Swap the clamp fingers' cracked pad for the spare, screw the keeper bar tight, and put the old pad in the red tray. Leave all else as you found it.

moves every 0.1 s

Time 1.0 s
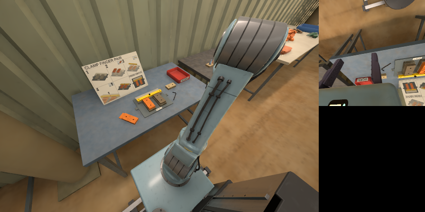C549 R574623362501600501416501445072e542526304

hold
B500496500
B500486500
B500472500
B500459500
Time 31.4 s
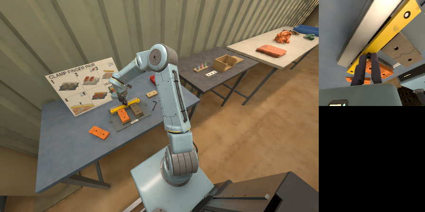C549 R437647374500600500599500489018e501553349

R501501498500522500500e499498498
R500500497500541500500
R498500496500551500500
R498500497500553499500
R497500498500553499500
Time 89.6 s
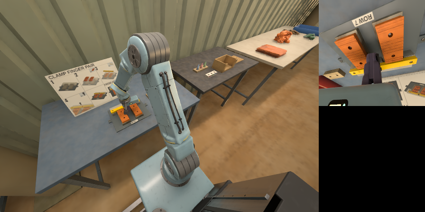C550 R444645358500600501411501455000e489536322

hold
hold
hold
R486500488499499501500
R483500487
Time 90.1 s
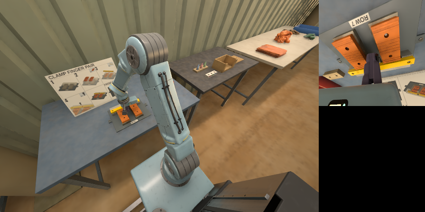C550 R442645357500600501410501457000e488537322

R483500487499499500500
hold
R484501488
hold
R485500489499497501518
R492500493499498501500
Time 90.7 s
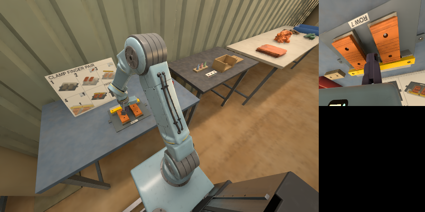C550 R442645357501600501409502458000e487537322

R500497498499499501500
R503488500
R502478503
R489479513500498501500
R477489523
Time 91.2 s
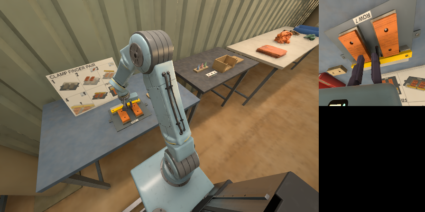C549 R443638361500600501410500457018e491535322

R476502523
R483509516500499500500
R493511509
R500510504
R503505501
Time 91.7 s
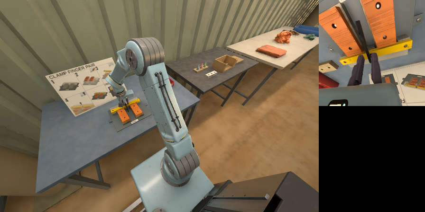C549 R436642368500600500411500455018e486541328

hold
hold
R500500500
hold
R500500500500500500482
hold
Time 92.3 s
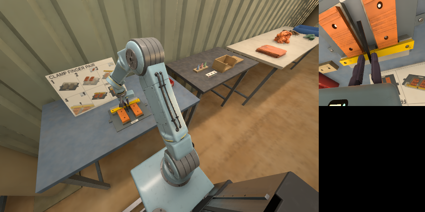C549 R436642368500600500410500455013e486541328

hold
hold
hold
hold
R499499500
R499493500
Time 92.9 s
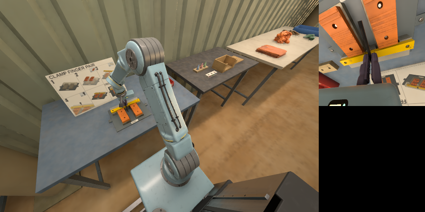C549 R437642368500600500410500456005e486541328

R503486501499501502500
R513478505499506505500
R526478510497512507500
R538486515496518511500
R546496518496522514500
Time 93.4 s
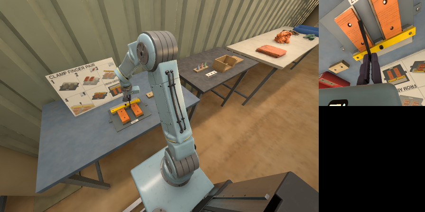C549 R447633372489599497405489471005e498535326

R549500520497523516500
R550499520498524516500
R550499521500524516500
R548501521501523515500
R545507520502521514500
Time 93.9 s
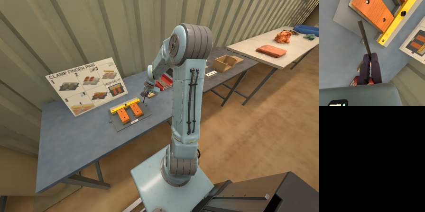C549 R473633383461592506409460514005e520533326

R537516516503517511500
R522528509502510507500e533516520
R508536503500504503500e524521527
R502537501
R500531500
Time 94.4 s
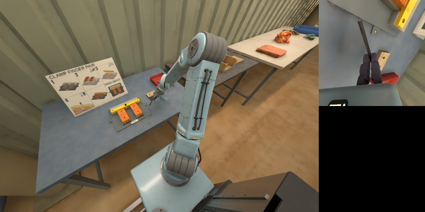C549 R484648388452586515418450528005e536542337

R499517499
hold
hold
hold
R501504500500500499500
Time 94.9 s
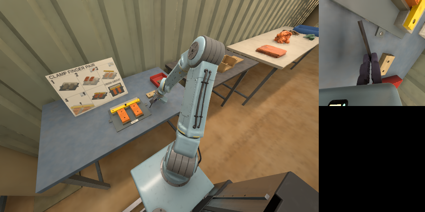C549 R484653388452586515418450528005e537544340

R501507500500500498500
R502508499498500494500
R504506498496500489500
R505505498495500487500
R506507498495500487500
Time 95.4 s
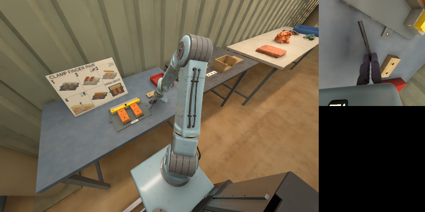C549 R485656388464593512412462529005e525542340

R506508499495500486500
R505508499495500486500
R504508500495500486500
R504509499495500486500
R502509499496500486500
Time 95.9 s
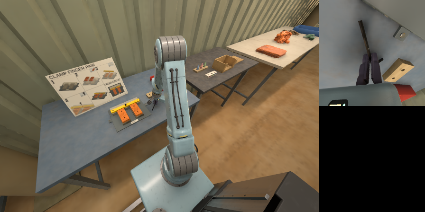C549 R488659387487599503406487531006e504543339

R501507499496500487500
R501506500498500491500
hold
hold
hold
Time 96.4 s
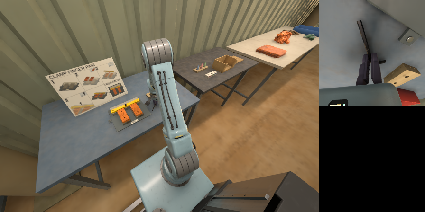C549 R488661387500600500405500532006e495545339

R500501500500500500540
R500501500500500500540
R500501500500500500540
R500501500500500500540
R500501500500500500540
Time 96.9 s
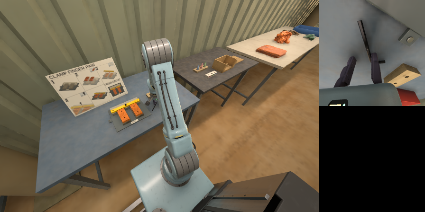C549 R488661387500600500405500532046e495545339

hold
hold
hold
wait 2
R499496500
R497488501
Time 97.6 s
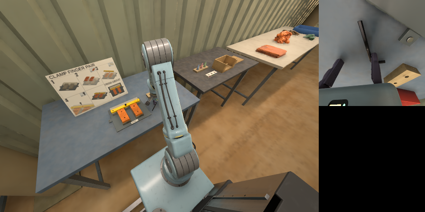C549 R488661387500600500405500532072e495545338

R497476501
R499464500
R501455497
R503454492
R504454488
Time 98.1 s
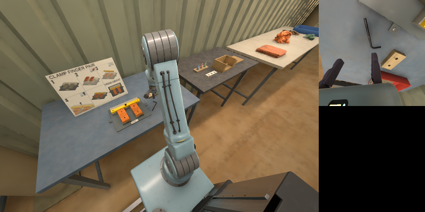C549 R488644386500600500405500532072e498536326

R506455484
R506459483
R505464485
R504475490
R502488495
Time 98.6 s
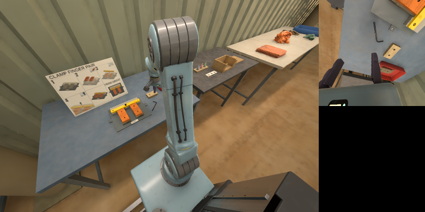C549 R491621377500600501405500532072e505527310

hold
hold
hold
hold
hold
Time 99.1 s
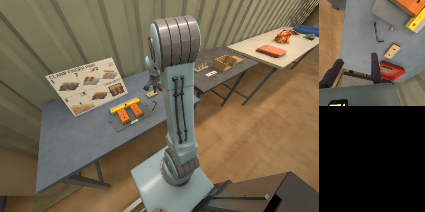C549 R491620377500600500405500532072e505526309

hold
hold
hold
